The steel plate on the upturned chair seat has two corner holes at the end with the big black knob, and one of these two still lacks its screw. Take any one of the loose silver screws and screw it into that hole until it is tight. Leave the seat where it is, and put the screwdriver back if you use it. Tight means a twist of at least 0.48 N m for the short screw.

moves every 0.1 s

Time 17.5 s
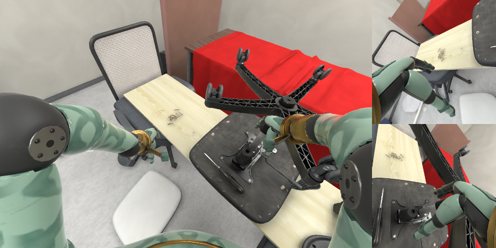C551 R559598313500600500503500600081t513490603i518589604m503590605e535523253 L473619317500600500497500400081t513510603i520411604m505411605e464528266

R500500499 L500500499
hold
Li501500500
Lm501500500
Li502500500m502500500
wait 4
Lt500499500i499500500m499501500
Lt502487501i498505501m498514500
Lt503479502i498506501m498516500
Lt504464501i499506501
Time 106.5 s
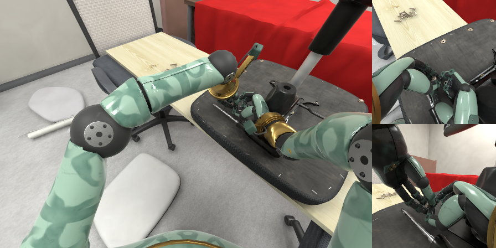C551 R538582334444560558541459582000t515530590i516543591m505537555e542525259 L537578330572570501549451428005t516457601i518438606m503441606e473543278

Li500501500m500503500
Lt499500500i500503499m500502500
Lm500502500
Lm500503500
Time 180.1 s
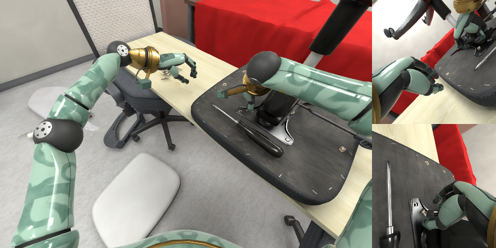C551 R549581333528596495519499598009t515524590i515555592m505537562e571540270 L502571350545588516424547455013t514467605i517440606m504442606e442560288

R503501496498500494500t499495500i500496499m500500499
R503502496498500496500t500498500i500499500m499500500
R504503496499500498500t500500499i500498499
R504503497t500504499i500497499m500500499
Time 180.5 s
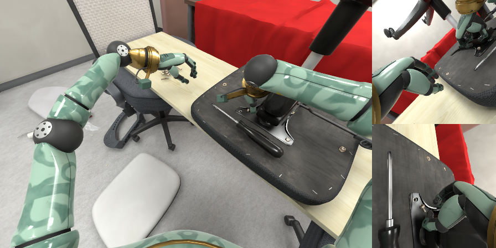C551 R551582332533594494519500598010t514522590i515553591m505537562e570539270 L502571350545588516424547455013t514467605i517440606m504442606e442560288

R503503497500500499500t500501500i500501500m500500501
R503504497t500502499i500499499m501500500
R502504498t501501501i500502501m500500501
R501504499
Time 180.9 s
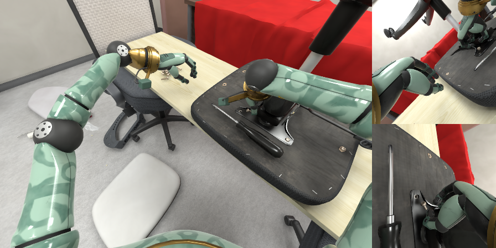C551 R552584332534594494519500598008t515524590i515553591m505537562e571540270 L502571350545588516424547455013t514467605i517440606m504442606e442560288

R501504499t500501501
R501504499
hold
R500501499
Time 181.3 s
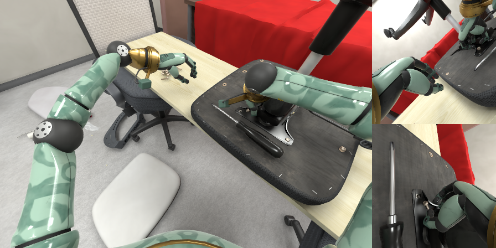C551 R552585332534594494519500598007t514525591i515554592m505537562e572540270 L502571350545588516424547455013t514467605i517440606m504442606e442560288

hold
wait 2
R500502497t500501499i500498499
R500503496t500504498i500496498m500500498
R501504497t500501499i500499499m500500499
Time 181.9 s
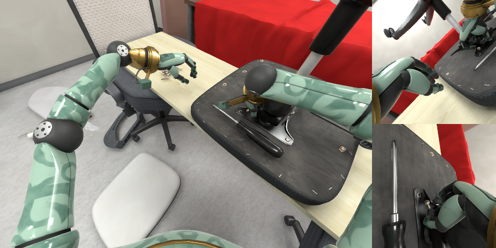C551 R552586331534594494519500598006t514526590i515552591m505537562e572540270 L502571350545588516424547455013t514467605i517440606m504442606e442560288

R501505498t500502499i500498499
R500505499t501504499i501496499m500500498
R499505499t501505498m500500497
R499504499t500499501i500502501m500500502
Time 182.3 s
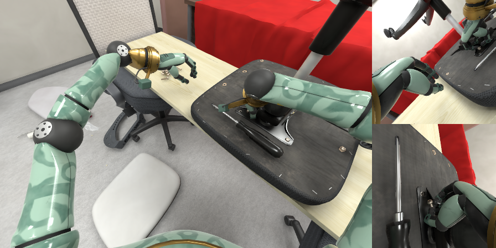C551 R552588331534594493519500598001t515529589i516549590m505536560e573541270 L502571351545588516424547455013t514467605i517440606m504442606e442560288

R500503499i499504502m500500502
Ri499506503
Rt500498501i499506503m500500501
Ri498506503
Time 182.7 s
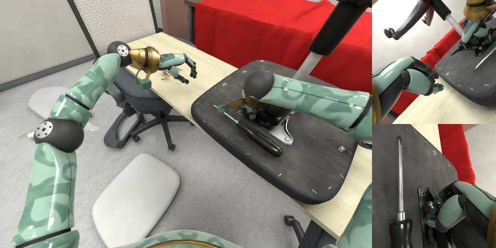C551 R552589331534594494519499598003t515527591i515550590m505536562e573541271 L502571351545588517424547455013t514467605i517440606m504442606e442560289

Ri498506504
Ri498507504
R501502499499498500500
R502502498499497500500i498507504
R502502497500497499500
